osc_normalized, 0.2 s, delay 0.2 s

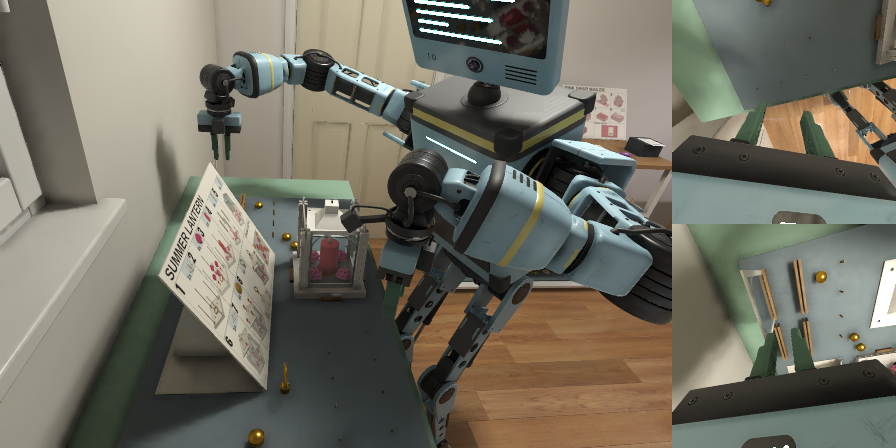R 565 -450 1066, 0 1 -100, -93 36 0, 20. L 483 279 1092, 0 0 -100, -76 -65 0, 47. Base. Camera 827 648 1514, -45 -73 -51, -88 47 8

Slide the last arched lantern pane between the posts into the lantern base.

[0.029, -0.048, -0.005, 0.000, 0.000, 0.000, 0.63, 0.000, 0.000, 0.000, 0.000, 0.000, 0.000, 0.15, 0.000, 0.000, 0.000]
